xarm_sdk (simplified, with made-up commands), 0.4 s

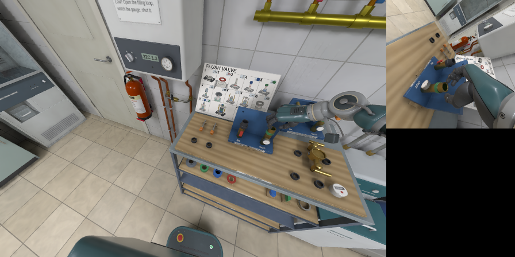R 582 -263 1025, 34 -3 -94, 19 98 4, 25, tips 12 27 123, 25 67 125, 6 68 124, -10 43 56, -22 42 51. Base. Camera 130 12 1448, 64 14 -75, 21 -98 0
arm.set_servo_cartesian([581.6, -262.8, 1025.1, 177.7, 19.6, 168.1])
arm.set_gripper_position(221)
arm.move_thumb(12.0, 27.4, 123.5)
arm.move_index(25.3, 66.7, 124.5)
arm.move_middle(5.6, 67.9, 124.5)
arm.move_ring(-10.0, 43.1, 55.7)
arm.move_little(-21.6, 41.6, 51.1)
base.move(0.0, 0.0, 0.0)

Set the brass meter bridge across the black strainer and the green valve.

arm.set_servo_cartesian([568.1, -335.2, 1023.8, 176.3, 19.3, 152.2])
arm.set_gripper_position(348)
arm.move_thumb(14.4, 18.3, 124.1)
arm.move_index(23.9, 75.5, 125.2)
arm.move_middle(6.1, 75.7, 125.3)
arm.move_ring(-9.9, 41.3, 61.1)
arm.move_little(-21.1, 39.0, 55.1)
base.move(-0.1, -0.1, 0.0)
